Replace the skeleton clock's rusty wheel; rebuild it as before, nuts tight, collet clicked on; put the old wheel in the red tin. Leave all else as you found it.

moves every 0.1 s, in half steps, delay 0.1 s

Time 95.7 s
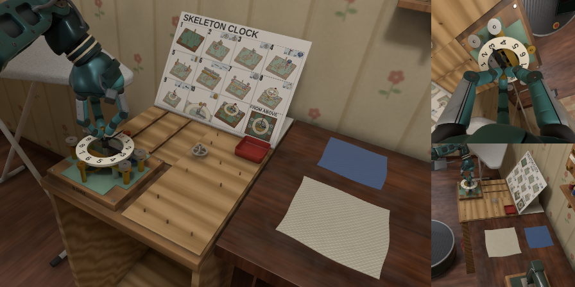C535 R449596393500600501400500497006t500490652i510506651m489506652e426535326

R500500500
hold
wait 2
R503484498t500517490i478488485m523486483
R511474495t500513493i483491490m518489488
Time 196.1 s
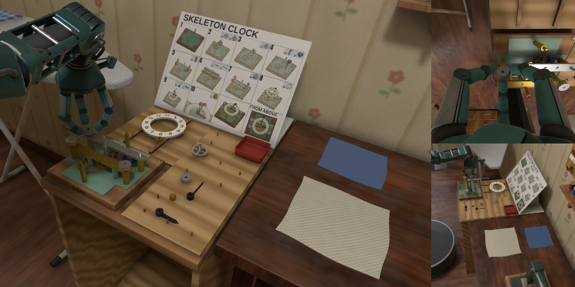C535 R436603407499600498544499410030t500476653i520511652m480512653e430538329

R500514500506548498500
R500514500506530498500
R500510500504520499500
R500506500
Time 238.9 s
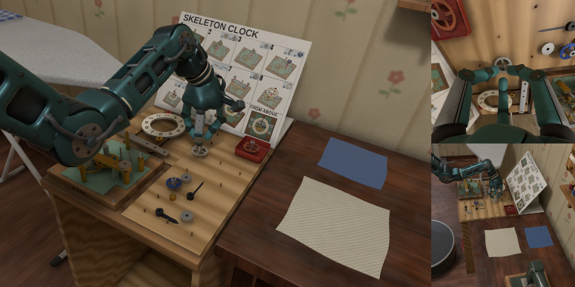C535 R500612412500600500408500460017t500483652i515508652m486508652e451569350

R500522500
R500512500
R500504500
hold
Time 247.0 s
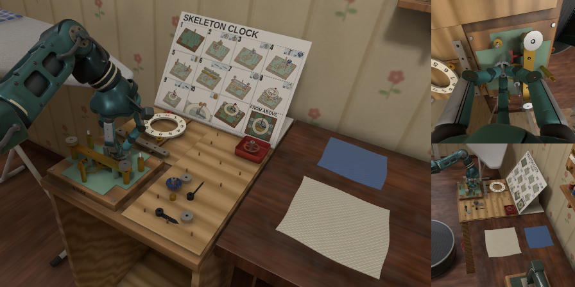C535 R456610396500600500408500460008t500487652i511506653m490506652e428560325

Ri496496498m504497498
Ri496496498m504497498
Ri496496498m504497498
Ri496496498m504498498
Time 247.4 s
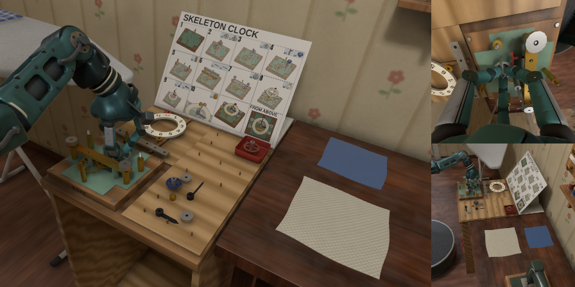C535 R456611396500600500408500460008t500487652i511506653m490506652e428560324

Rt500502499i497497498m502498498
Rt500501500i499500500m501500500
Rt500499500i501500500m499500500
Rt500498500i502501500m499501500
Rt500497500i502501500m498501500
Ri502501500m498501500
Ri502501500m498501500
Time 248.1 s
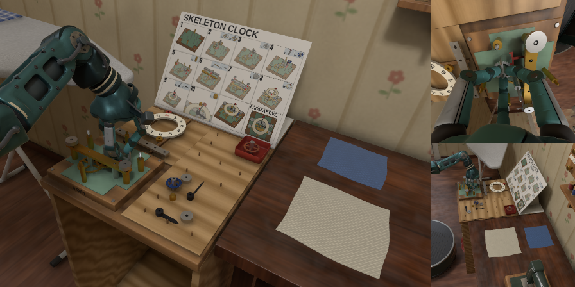C535 R456611396500600500408500460013t500485652i513507653m488507652e428560324

Ri502501500m498501500
R500494500m498501500
R500480500
R500462500t500499500
R500442500
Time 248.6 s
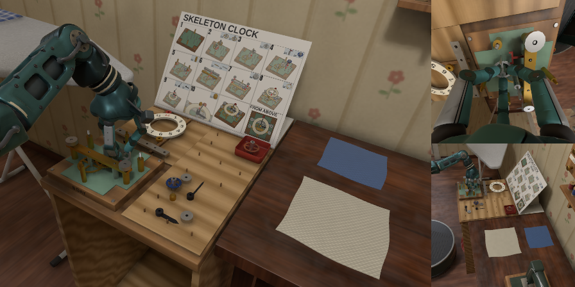C535 R456609396500600500408500460017t500484652i514508653m486508653e428560324

R506432498
R519432492500504500500
R540452480500512500500
R566486466500522500500
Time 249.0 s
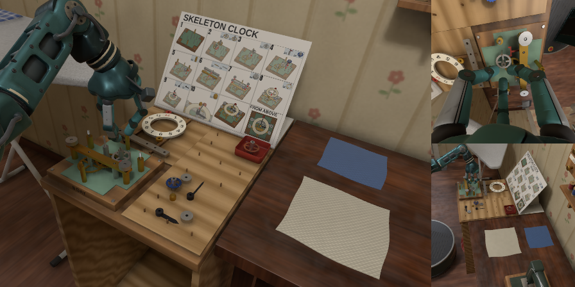C535 R458597395500600500408500461017t500483652i515508653m485508653e429559326

R587516457498528501500
R596530453497534500500
R593532455499534498500
R582532457500530497500
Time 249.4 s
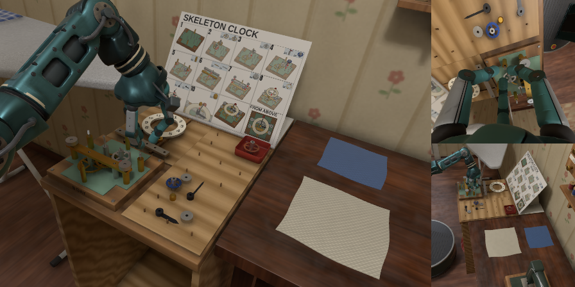C535 R474598387499600500402499478017t500483652i515508653m485508653e432559325

R565532467500522497500
R538532481499514498500
R515526494500508500500
R503514501
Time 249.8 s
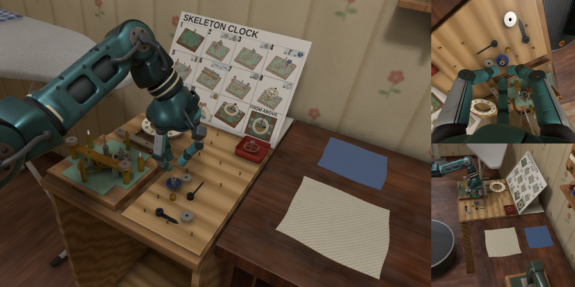C535 R487605380500600500400500496017t500483652i515508653m485508653e436559324

R500504500
hold
hold
hold
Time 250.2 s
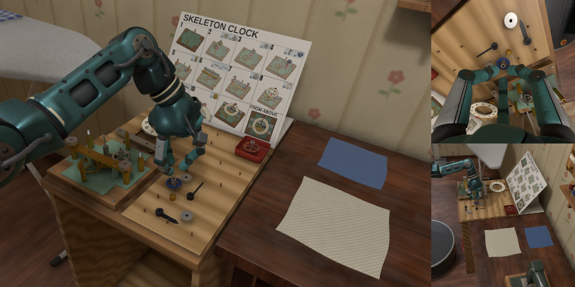C535 R487606380500600500400500497017t500483652i515508653m485508653e435559324

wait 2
R498510501
R498520501
R498532501
R500536500
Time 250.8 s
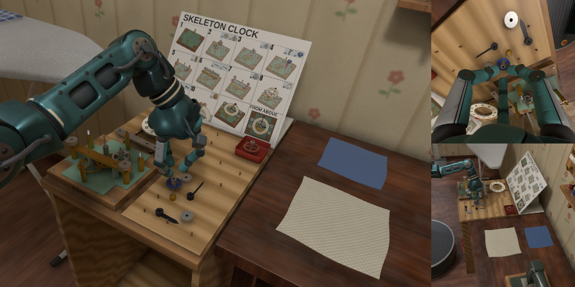C535 R487609380500600500400500497017t500483652i515508653m485508653e435559324

R500532500
R500522500
R499512498
hold
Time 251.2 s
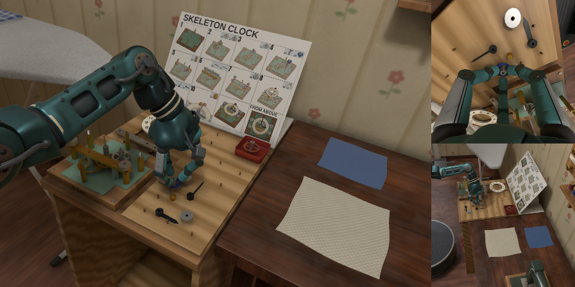C535 R487615381500600500400500496017t500483652i515508653m485508653e435559324

hold
hold
Rt500504501i495497500m504497500
hold
Rt500505500i495497500m505497500
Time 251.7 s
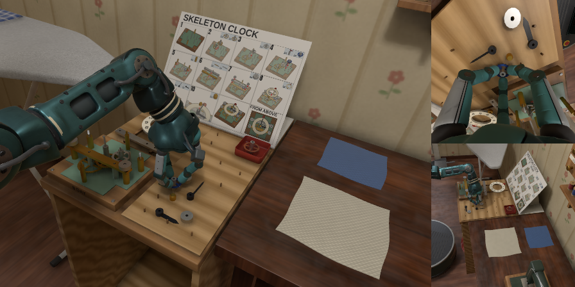C535 R487615380500600500400500496014t500484653i513508653m487508653e435559323

Rt500506500i494497500m505497500
Rt500502499i498499499m501499499
Rt500505498i493496496m505497497
Rt500506496i491495494m508495495
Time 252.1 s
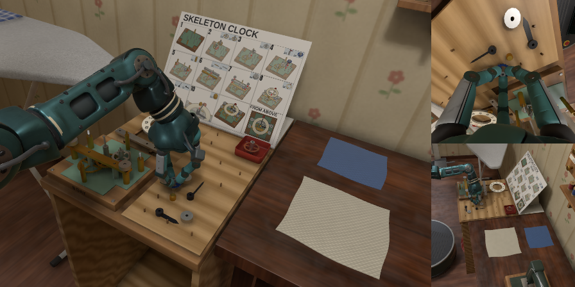C535 R487615380500600500400500496009t500487654i510506654m489506653e435559323

hold
R501492502i493496496
R500480500m507496496
R497460502
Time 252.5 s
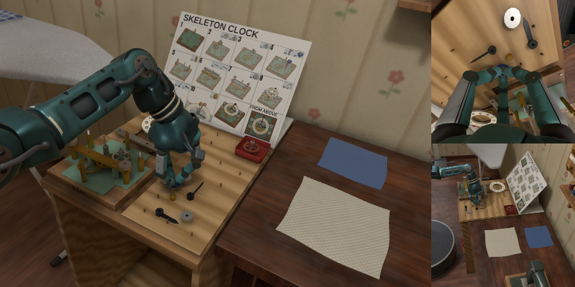C535 R487615380500600500400500496007t500488653i509505653m490506653e435559324

R489444505
R470432516
R446432528
R427444536
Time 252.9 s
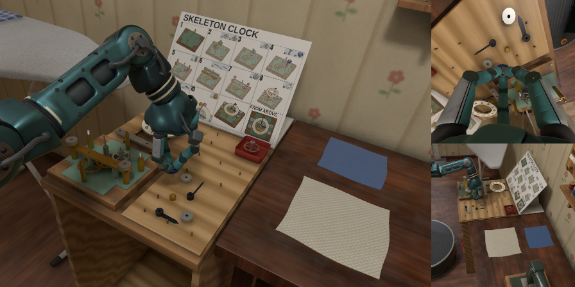C535 R484604382500600500400500497007t500488653i510506653m490506652e435559325

R416458541
R416478541
R426496537
R449514525
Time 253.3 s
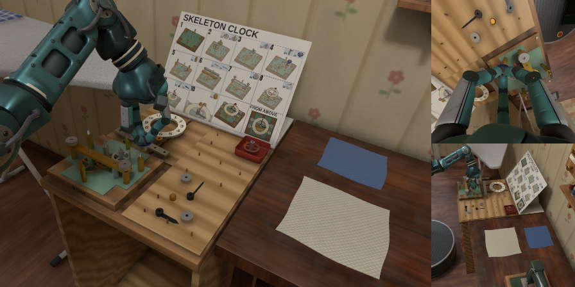C535 R466595390501600500400501496007t500488653i510506653m490506652e431558330

R476524512
R494524502
hold
hold
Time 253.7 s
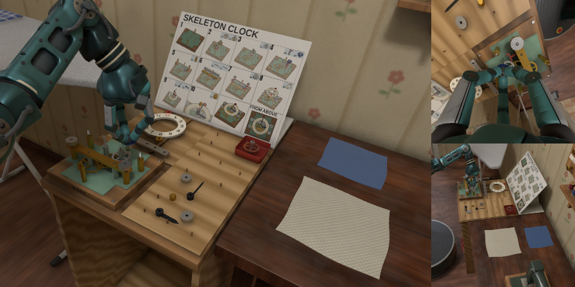C535 R462599393500600500400500496007t500488653i510506653m490506652e430558330

hold
hold
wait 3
R502506499
R502512499
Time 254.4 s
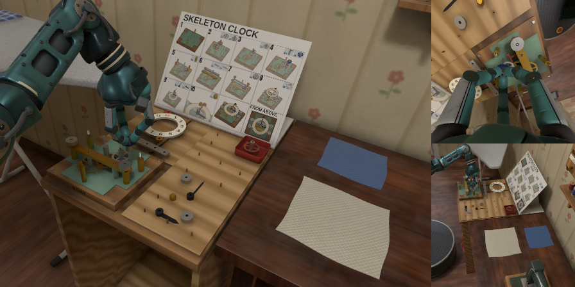C535 R462599393500600500400500496007t500488653i510506653m490506652e430558330

R500516500
R500514500
R500510500
hold
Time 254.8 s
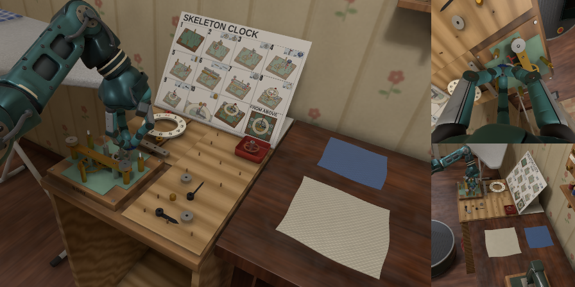C535 R462602393500600500400500496007t500488653i510506653m490506652e430559329

hold
hold
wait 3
R500508500
R500518500
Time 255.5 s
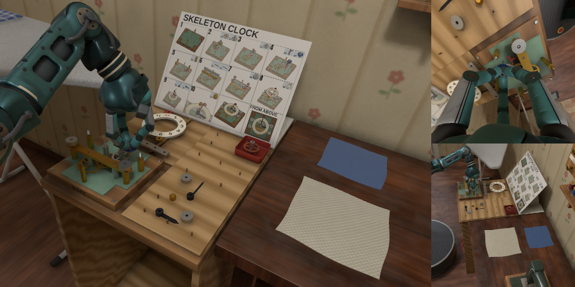C535 R462603393500600500400500497007t500488653i510506653m490506652e430559329

R500530500
R500534500
R499530498
R499522498
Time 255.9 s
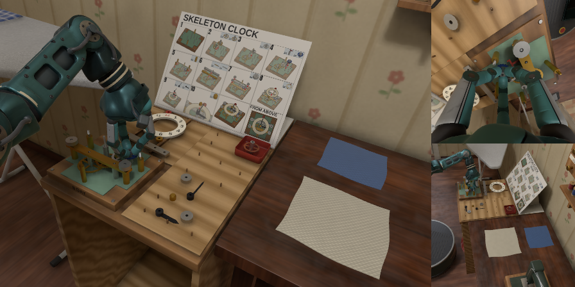C535 R462609393500600500400500497007t500488653i510506653m490506652e430559328

R500512500
hold
hold
Rt500504498i494497497m505496497
Rt500501499i498499499m502499499
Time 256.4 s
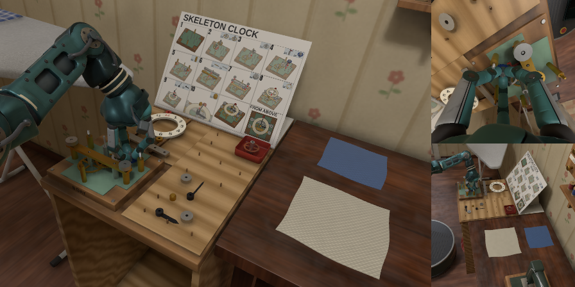C535 R462611393500600500400500497007t500488653i510506653m490506652e429559328

Rt500499500i501500500m499500500
Rt500499500i501501500m499501500
Rt500498500i502501500m498501500
Rt500498500i502501500m498501500
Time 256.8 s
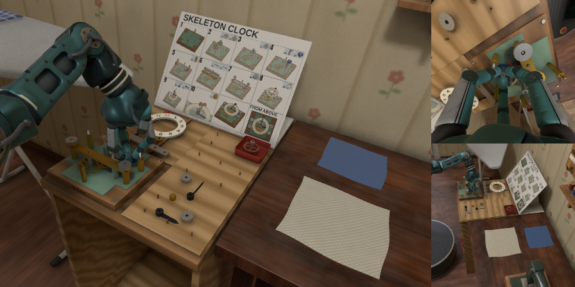C535 R462611393500600500400500496010t500486653i511506653m488507653e429559328

Rt500497500i503502500m497502500
Ri503502500
hold
hold
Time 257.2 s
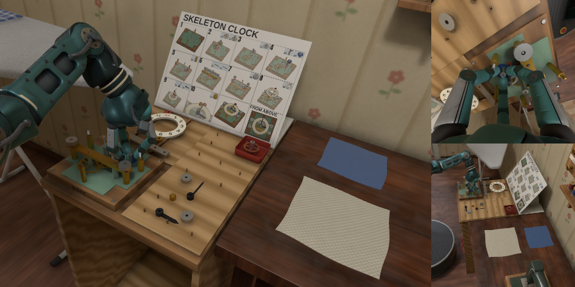C535 R462611393500600500400500497015t500483653i513508653m486508652e429559328

hold
R500492500
R500484500
R500480500
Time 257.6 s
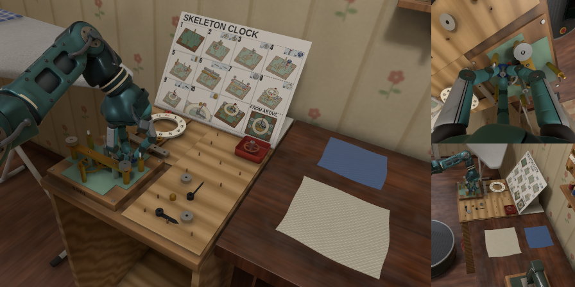C535 R462609393500600500400500496017t500483653i514508653m485508653e429559328

R499484498
R500490500
R500496500
hold
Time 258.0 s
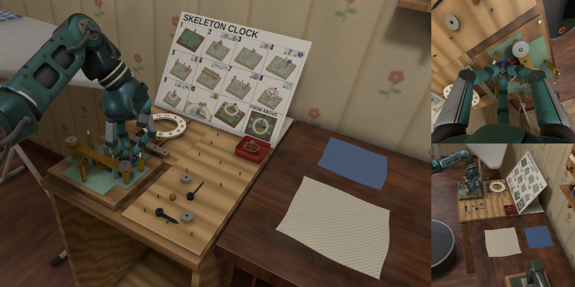C535 R462607393500600500400500496017t500483653i514508653m485509653e429559328

hold
R500484500t500495500i505503500m496503500
R500466503500498500500t500491500i508505500m492504500
R501448516500486500500t500492500
R501444533499468498500
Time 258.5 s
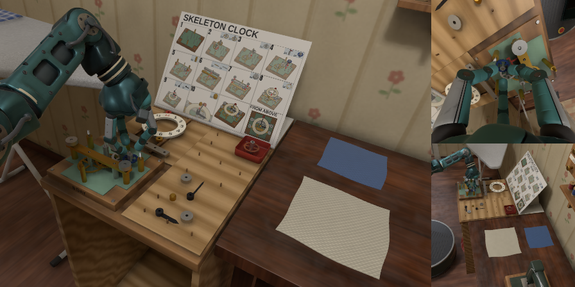C535 R462603393500600500400500495028t500477653i519511653m481511652e430558330

R501464558500438500500
R501492575498414501500
R504510583500402500500
R503518581502404499500
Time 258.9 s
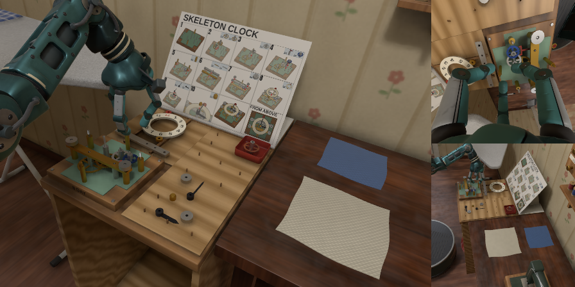C535 R462597405500600499413499450035t500474653i522513653m478513653e432556336

R502542562503426500500
R501562540503452500500
R503562518503476500500
R501546504
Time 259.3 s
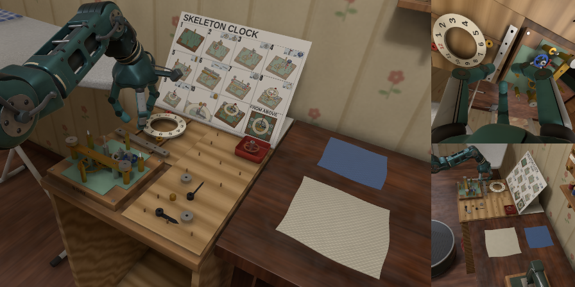C535 R462604416501600499443499417035t500474653i522513653m478513653e434555339

R499526498
hold
hold
hold
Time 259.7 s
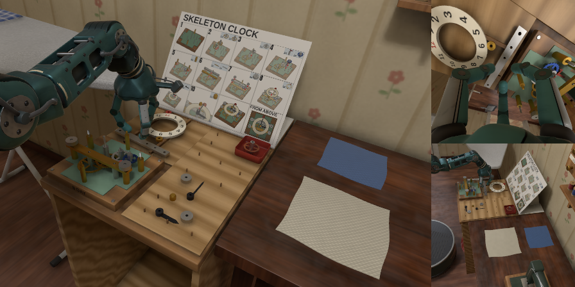C535 R462610417501600500447500415035t500474653i522513653m478513653e434555339

hold
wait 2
R501512502
R501524502
R501534502
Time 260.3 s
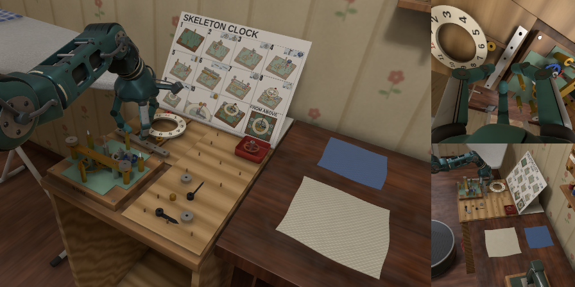C535 R462612417500600500447500416035t500474653i522513653m478513653e434555339

R501538502
R501534502
R500526500
hold
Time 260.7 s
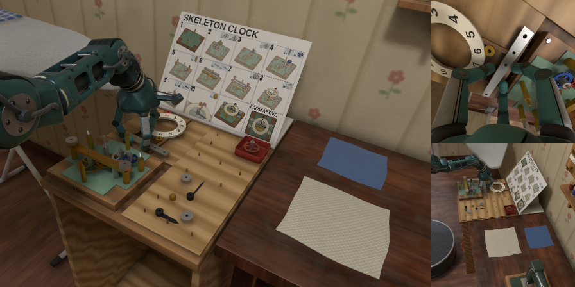C535 R463619417500600500446500416035t500474653i522513653m478513653e434555340

R499504498
hold
hold
Rt500508500i495497500m505497500
hold
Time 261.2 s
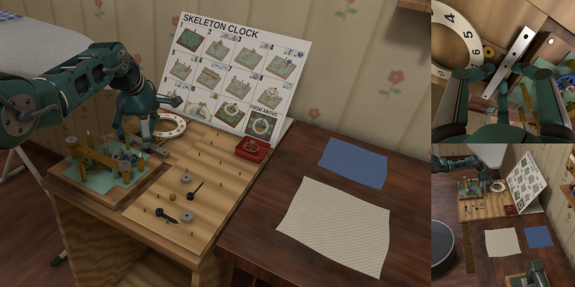C535 R463620417500600500446500416035t500474653i522513653m478513653e434555339

Ri495497500
Rt500504499i494497499m505497500
Rt500507498i494497499m505497500
Rt500509497i494496499
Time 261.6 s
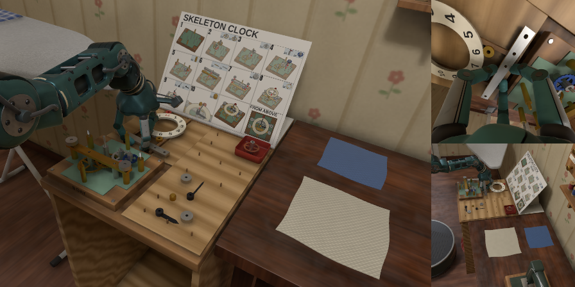C535 R463620417501600500446500416025t500480654i518510654m482511654e434555339

Rt500511496i493496498m507496498
Rt500513494i491495496m509495496
Rt500515493
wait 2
R501486502t500502499i498499499m502499498
R501470502t500504498i497498498m503498498
R501448502t500506497
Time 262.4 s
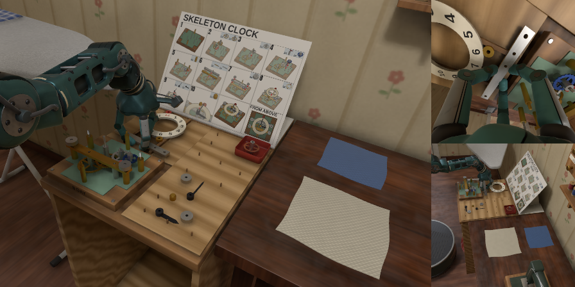C535 R463618417501600500446500416024t500479653i517510654m482510653e434555339

R499434498t500509496i495497497m506497497
R499422498500498500500t500512495i494497497m507496496
R495424493t500514494i493496497m508495496
R482438467498496501500
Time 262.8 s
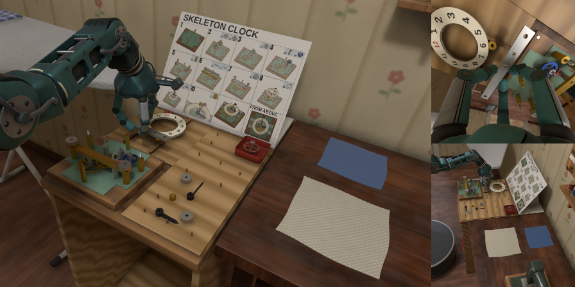C535 R462605417501600501447501415023t500480653i517510653m483510652e434555339

R464454435498494501500
R455464414498492501500
R455472414500492500500
R467506435
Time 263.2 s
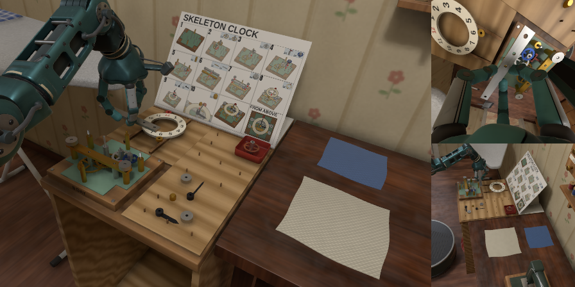C535 R455595404500600501451501413022t500480653i517510653m483510652e430559326

R480540460498498501500
R491550484t500503499i498499500m502499500
R498540497t500505498
R500522500t500507498i496498499m504498500
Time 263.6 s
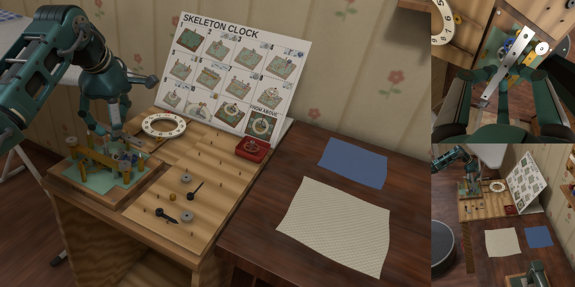C535 R452601397500600500452500412023t500480653i517510653m483510653e428561319

Rt500510497i494497498m506497499
Rt500513496i493496497m507496498
Rt500514494i493496496m508495496
hold
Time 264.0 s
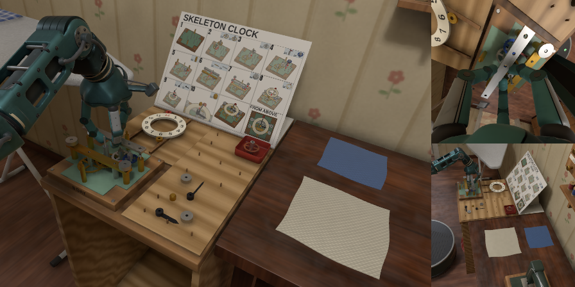C535 R452604397500600500452500412023t500480654i517510653m483510654e428561319

hold
Rt500503498i499499499m501499498
Rt500505497
Rt500507496i497498499
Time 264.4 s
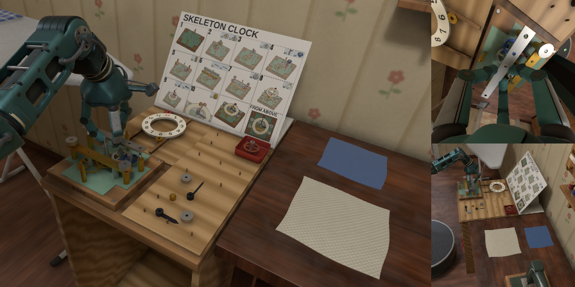C535 R452604397500600500452500412023t500479654i517510653m483510653e428561319

Rt500511495i496498499m503498498
Rt500513494i494497499m504497498
R500502500501498502500t500515494i493496498m506496498
R500506500502498503500
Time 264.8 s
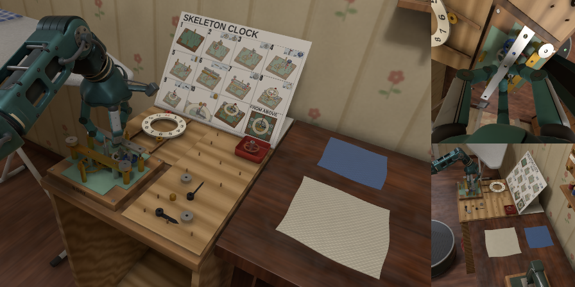C535 R452604397500600500452500412023t500480653i517510653m483510653e428561319

R499510498502500503500
R499510498t500503499i499499498m502499499
Rt500505499m503498499
R500502500t500507498m505497498
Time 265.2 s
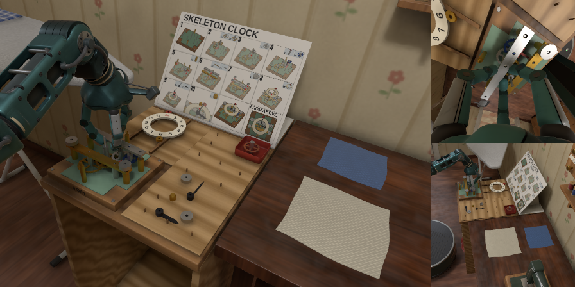C535 R451606397498600501453500412023t500479653i517510653m483510653e428561318

Rt500510497i497498498m506496498
Rt500513495i496497498m507496497
Rt500515493i494496497m508495496
hold
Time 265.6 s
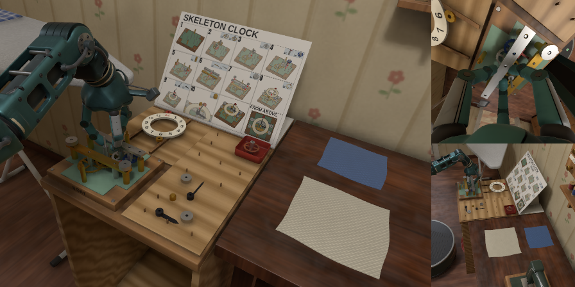C535 R451606397498600501453500412023t500480654i517510652m484509653e428561318

hold
R500506500t500503498i498499500m501500499
R500512500t500505498i497498501m501500500
R502516499t500507497i496498501
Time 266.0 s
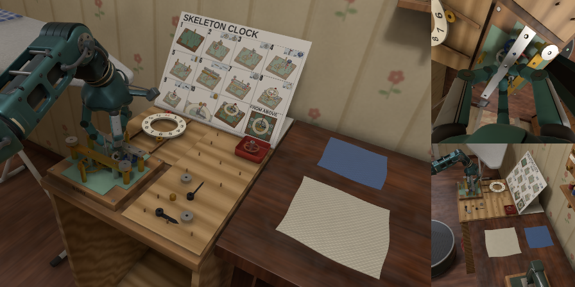C535 R451606397498600501453500412022t500480653i517510652m484509653e427561318

R500514500t500511496i495497500
Rt500513494i494496498
R500502500t500515493i495497497m501499499
hold
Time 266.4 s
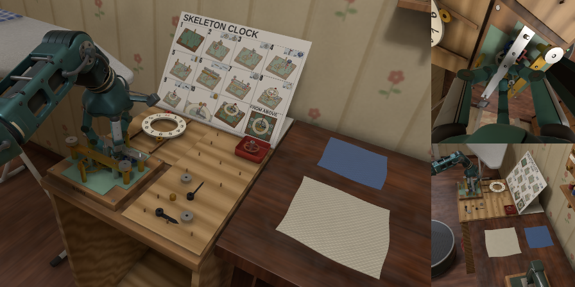C535 R451609397498600501453500412023t500480653i516509654m482510654e427561317

hold
Rt500501499i497498498
Rt500501500i499499500m501500500
Rt500499500i500500501m499500500
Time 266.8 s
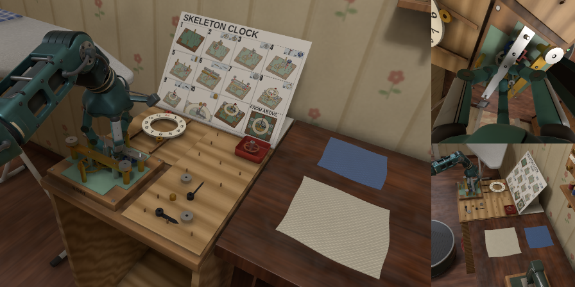C535 R452609397498600501453500412024t500479653i516509653m482510653e427561317

R500500500i501501501
Rt500499499i502501500m498501500
Rt500499499i503502499m497502500
Rt500495499i507504499m494503500
Ri507504499m497502500
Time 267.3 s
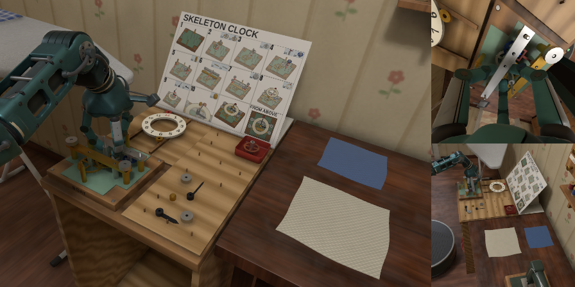C535 R452609397498600501453500412030t500476653i520511654m479512653e427561317

Rt500498500i503502499m499501499
Rt500501500i500500499
R500498500t500502500
R500484500
R500468500i499499500
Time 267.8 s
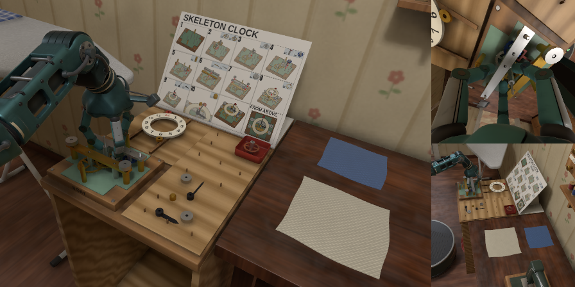C535 R452609397498600501453500412035t500475652i523513653m478513653e427561317

R500448500
R503436498
R520440484498506501500
R544458465498514501500
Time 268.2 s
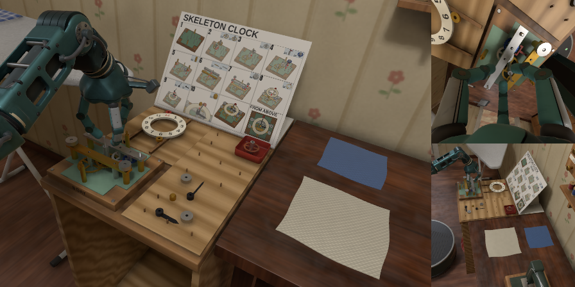C535 R452598396498600502452501412034t500475652i522513653m478513652e428561319

R566486447497524500500
R576512437499532498500
R578526434499536498500
R576530435499538498500
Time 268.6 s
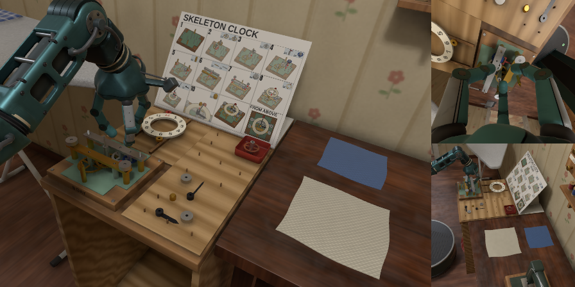C535 R463595387498600501440500420034t500475652i522513653m478513652e429561316

R574530439497540500500
R574530441499540498500
R574532439498540497500
R576532435498538497500
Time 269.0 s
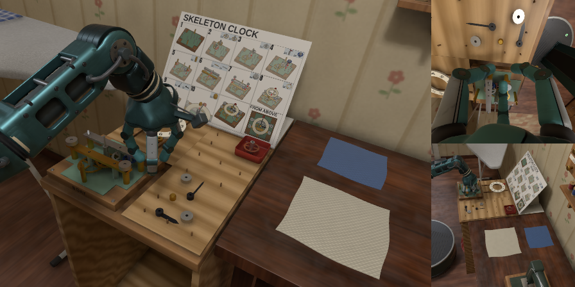C535 R479602374498600501420499440034t500475652i522513653m478513652e428562312

R573530440498532497500
R562528449499526498500
R539528468499516498500
R519528485499510498500
